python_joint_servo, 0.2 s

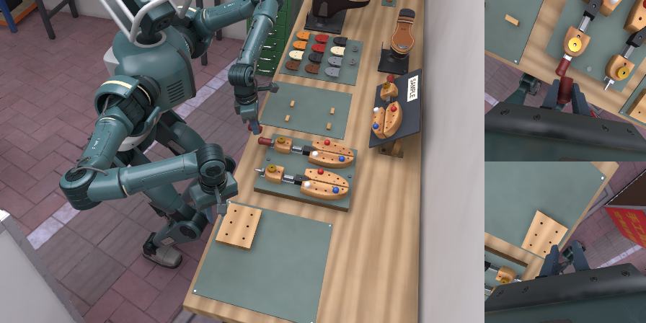R joints 121 77 -108 108 -80 99 -108, 393 -396 131, 0 0 -100, -67 -74 0, 26. L joints 119 8 -107 107 103 -76 112, 381 -22 104, 21 7 -97, 30 -95 0, 24. Torso joints 259. Base. Camera 681 -991 1058, -23 63 -74, 94 33 -1
right.servo_j([2.106, 1.352, -1.891, 1.883, -1.401, 1.730, -1.884])
right.gripper.move(0.026)
left.servo_j([2.077, 0.132, -1.860, 1.871, 1.790, -1.323, 1.960])
left.gripper.move(0.024)
torso.move(0.259)
base.move(0.000, 0.000, 0.000)

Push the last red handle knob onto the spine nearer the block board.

right.servo_j([2.106, 1.352, -1.890, 1.883, -1.400, 1.730, -1.884])
left.servo_j([2.104, -0.116, -1.893, 1.779, 1.641, -1.281, 2.023])
left.gripper.move(0.014)
